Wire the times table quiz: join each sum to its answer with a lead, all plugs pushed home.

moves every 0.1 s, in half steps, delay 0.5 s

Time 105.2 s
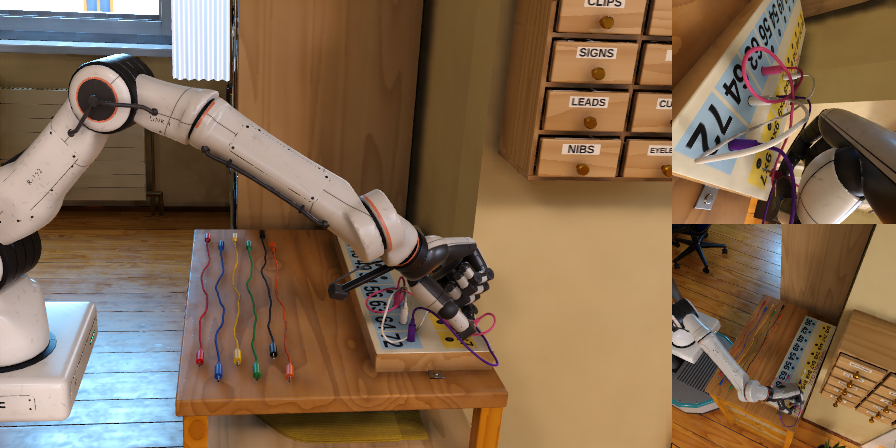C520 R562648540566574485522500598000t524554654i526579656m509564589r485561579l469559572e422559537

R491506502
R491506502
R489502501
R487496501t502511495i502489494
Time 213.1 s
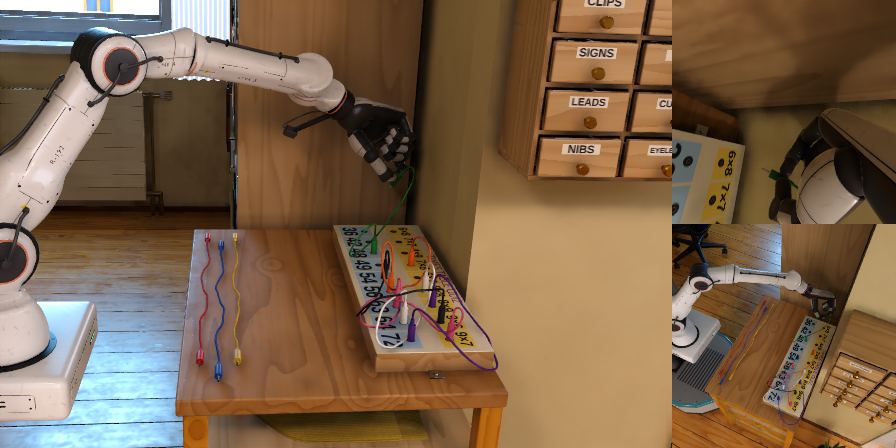C520 R541626656559574467548502588000t524553654i526578657m509564589r486561579l469560572e411558584

R499526498
hold
hold
R497500497
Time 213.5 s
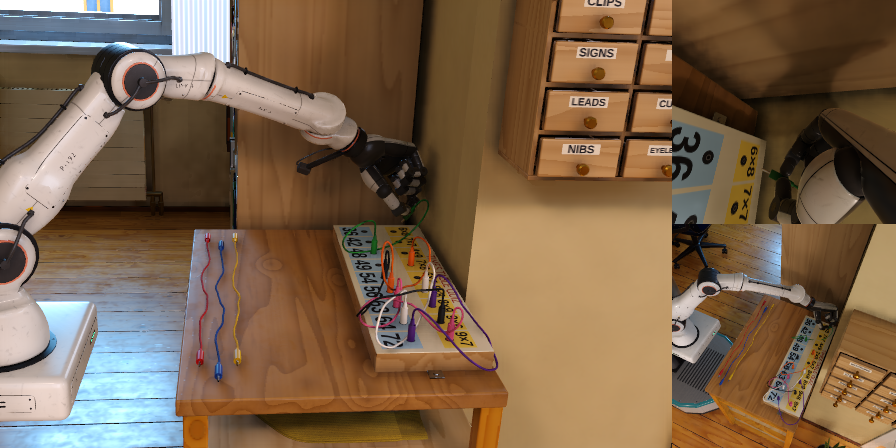C520 R546643655559574467547501588000t524553654i526578657m509564589r486561579l469560572e415562585

R495496497
R487496503
R480498507
R482500506
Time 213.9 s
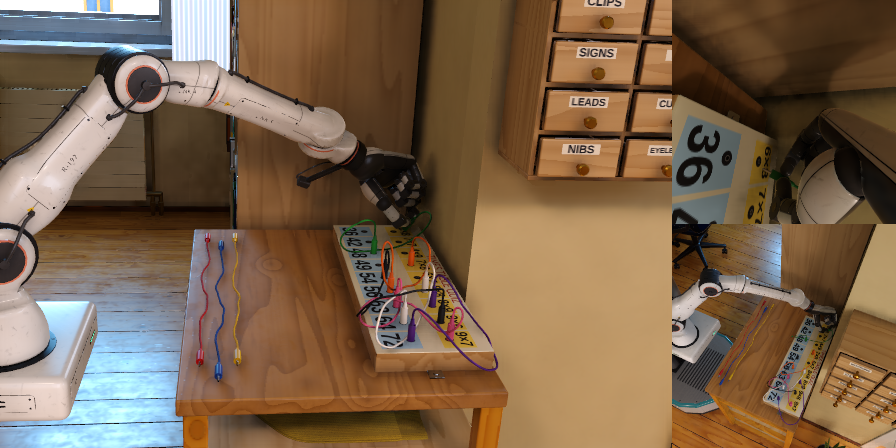C520 R546647655560573468547500588000t524553654i526578657m509564589r486561579l469560572e417563586

R489502503
R491506502
R491510502
R492504500
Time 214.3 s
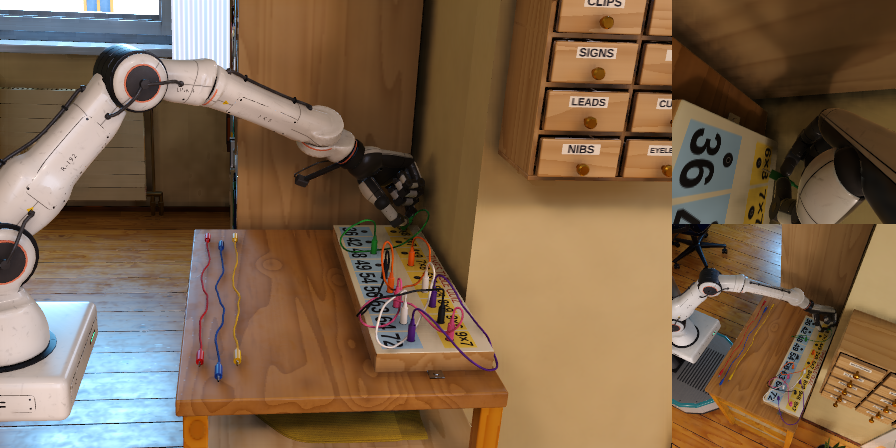C520 R544647656560574468547500588000t524553654i526578657m509564589r486561579l469560572e416563586

R489502501
R484502504
R482502506
R480506507500500500500
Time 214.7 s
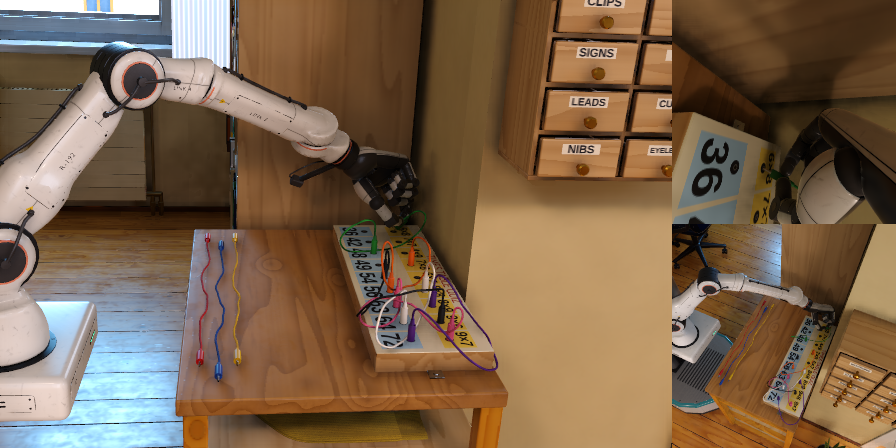C520 R542648657560573468547500588000t524553654i526578657m509564589r486561579l469560572e415562586

R480508507
R487510501
R495510495
R500510494
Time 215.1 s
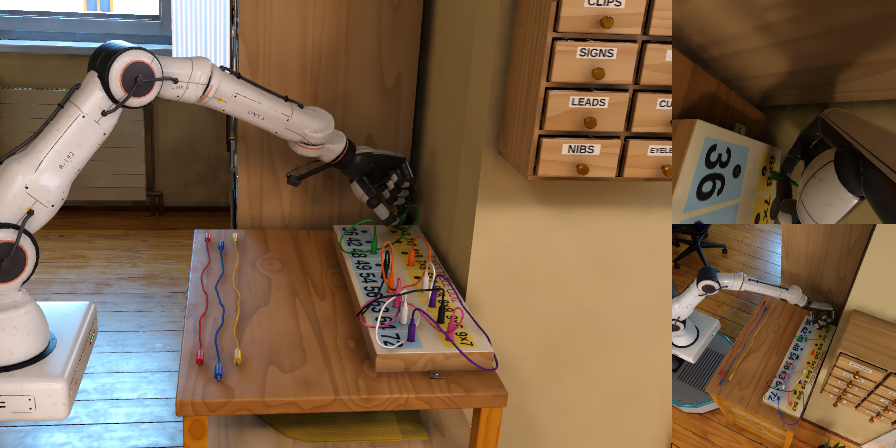C520 R540647658560573468547500588000t523553654i526579657m509564589r486561579l469560572e414561586

R499506496
hold
hold
R499508496t502506497i502493496
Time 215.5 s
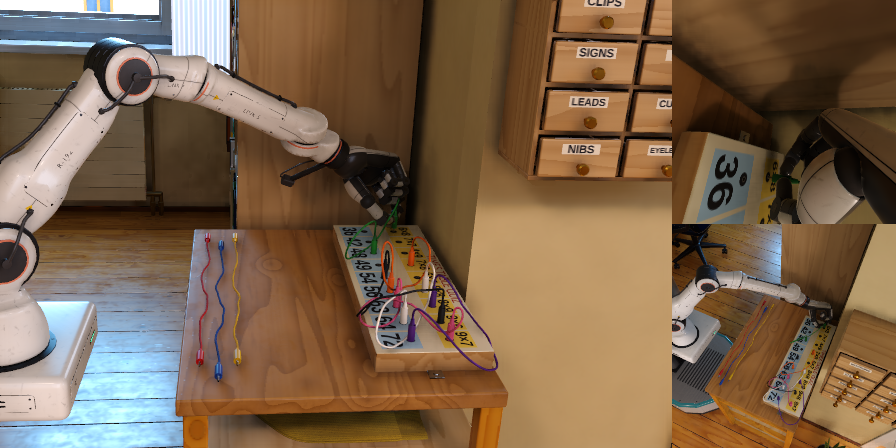C520 R537648659560573469547499588000t523553654i526579658m509564589r486561579l469560572e412560587

Rt500499500i500499500
Ri500501500
R499504496t500498500i499502500
Rt500497500i500503500
R499494496t500497500i500503500
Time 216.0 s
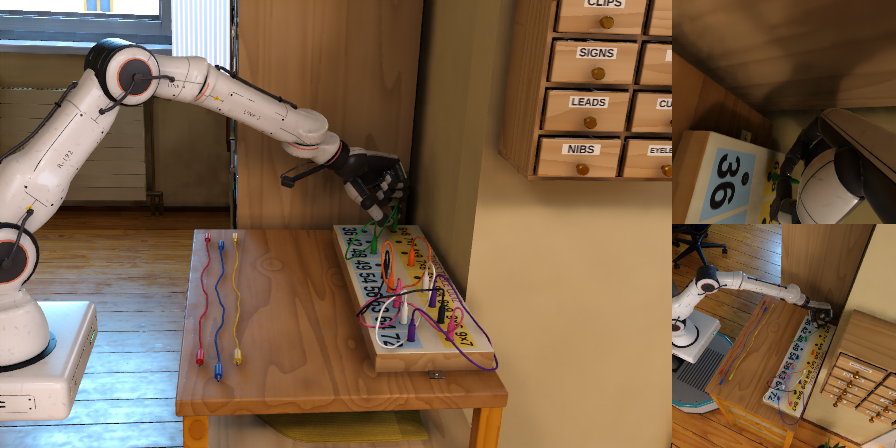C520 R538649659560573469547499588000t523553654i526579657m509564589r486561579l469560572e413561587

R499492498i500503500
R501490498t500500501
R504476499t500501500m500500501r500500501l500500501
R507462498t501503500i500496499m500498517r500496514l501496512
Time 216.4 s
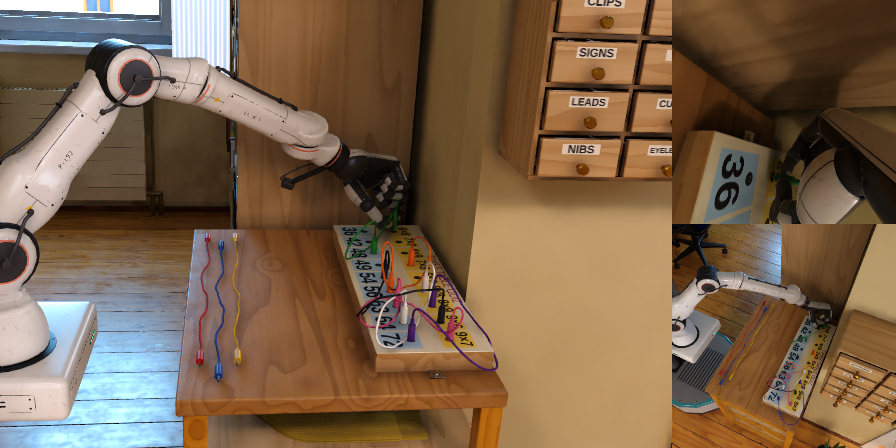C520 R538650659560573468547500588000t523552654i526581657m509564589r486561579l469560572e413561587

R503468497t501505500i500494499r500496514
R501486498
Rt501503500i501495500
R499500498t500503500i501495500
